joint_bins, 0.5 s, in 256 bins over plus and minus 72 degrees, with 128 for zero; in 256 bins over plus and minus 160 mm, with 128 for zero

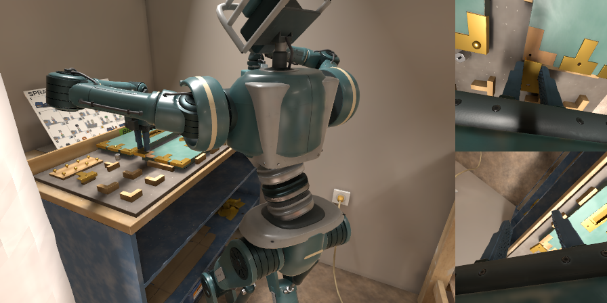R joints 107 41 -80 116 -69 103 -101, 359 -139 228, 0 0 -100, 0 100 0, 60. L joints 114 62 -118 109 -82 80 -10, 429 305 85, 0 1 -100, -81 -58 0, 24. Torso joints 372. Base. Camera -559 440 461, 83 -41 -39, -44 -90 -1

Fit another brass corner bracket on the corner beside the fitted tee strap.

128 128 128 128 128 128 128 140 127 126 128 127 128 128 129 32 128 128 128 128
